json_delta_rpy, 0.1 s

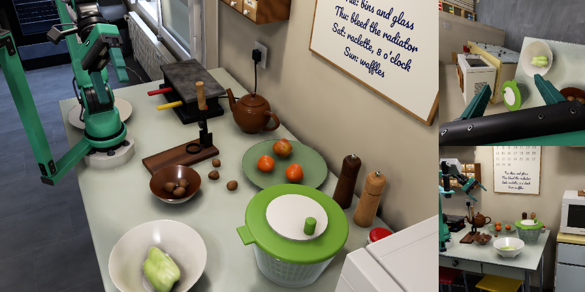R 244 -236 422, 57 -55 -61, -69 9 -72, 84. Camera 706 -834 821, -28 74 -61, 94 35 0

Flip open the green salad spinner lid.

{"arm": {"position": {"x": 13.5, "y": -0.8, "z": -10.2}, "rotation": {"roll": 5.7, "pitch": -4.6, "yaw": -4.7}, "grip": 0.71}}
